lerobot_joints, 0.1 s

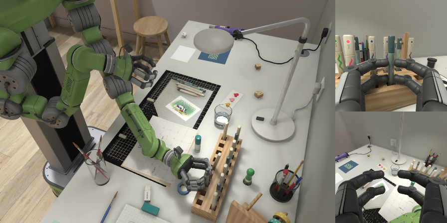R joints -21 -28 88 94 49 -110 119, 502 20 318, 74 52 -42, 57 -82 0, 24, tips 18 -20 131, 18 20 130, -18 20 131, -18 -20 130. L joints -34 41 15 19 39 31 36, 785 -183 88, 96 -26 8, -26 -97 0, 8, tips 19 12 129, 18 -12 130, -18 -11 129, -18 12 131. Torso joints 519. Base. Camera 887 -674 973, -30 61 -73, 91 41 -4
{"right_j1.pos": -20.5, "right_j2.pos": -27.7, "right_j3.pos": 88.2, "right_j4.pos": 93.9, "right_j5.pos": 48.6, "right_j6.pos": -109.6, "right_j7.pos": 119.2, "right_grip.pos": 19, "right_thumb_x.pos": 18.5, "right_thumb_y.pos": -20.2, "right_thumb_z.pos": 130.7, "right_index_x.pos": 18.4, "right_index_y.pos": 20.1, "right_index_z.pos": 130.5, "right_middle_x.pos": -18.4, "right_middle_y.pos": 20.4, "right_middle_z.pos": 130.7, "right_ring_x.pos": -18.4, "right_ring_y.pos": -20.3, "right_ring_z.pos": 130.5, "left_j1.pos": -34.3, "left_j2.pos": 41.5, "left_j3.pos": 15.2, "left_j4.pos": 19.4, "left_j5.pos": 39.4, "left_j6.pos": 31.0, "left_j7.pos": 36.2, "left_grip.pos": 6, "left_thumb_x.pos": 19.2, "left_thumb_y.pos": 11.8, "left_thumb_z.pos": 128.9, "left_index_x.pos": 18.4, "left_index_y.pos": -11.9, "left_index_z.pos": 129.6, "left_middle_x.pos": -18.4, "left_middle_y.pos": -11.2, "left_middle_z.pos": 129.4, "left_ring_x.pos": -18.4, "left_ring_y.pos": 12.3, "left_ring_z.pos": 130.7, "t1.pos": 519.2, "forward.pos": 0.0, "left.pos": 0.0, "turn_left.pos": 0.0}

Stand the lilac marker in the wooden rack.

{"right_j1.pos": -20.5, "right_j2.pos": -27.6, "right_j3.pos": 88.2, "right_j4.pos": 93.9, "right_j5.pos": 48.6, "right_j6.pos": -109.6, "right_j7.pos": 119.2, "right_grip.pos": 19, "right_thumb_x.pos": 18.5, "right_thumb_y.pos": -20.7, "right_thumb_z.pos": 130.5, "right_index_x.pos": 18.4, "right_index_y.pos": 20.4, "right_index_z.pos": 130.5, "right_middle_x.pos": -18.4, "right_middle_y.pos": 21.1, "right_middle_z.pos": 131.3, "right_ring_x.pos": -18.4, "right_ring_y.pos": -20.4, "right_ring_z.pos": 130.4, "left_j1.pos": -34.3, "left_j2.pos": 41.6, "left_j3.pos": 14.7, "left_j4.pos": 19.6, "left_j5.pos": 39.0, "left_j6.pos": 31.3, "left_j7.pos": 36.7, "left_grip.pos": 8, "left_thumb_x.pos": 19.1, "left_thumb_y.pos": 13.1, "left_thumb_z.pos": 128.7, "left_index_x.pos": 18.4, "left_index_y.pos": -12.8, "left_index_z.pos": 129.4, "left_middle_x.pos": -18.4, "left_middle_y.pos": -11.9, "left_middle_z.pos": 129.2, "left_ring_x.pos": -18.4, "left_ring_y.pos": 13.3, "left_ring_z.pos": 130.7, "t1.pos": 519.1, "forward.pos": 0.0, "left.pos": 0.0, "turn_left.pos": 0.0}
